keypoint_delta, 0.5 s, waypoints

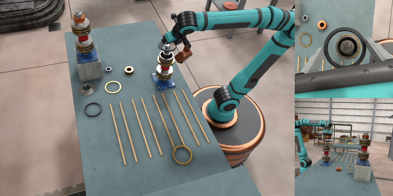R 142 808 1011, -26 87 42, 84 0 54, 97. Camera 1111, 3 79 62, 100 -4 0

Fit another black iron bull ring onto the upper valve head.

R502558505511498509485499492
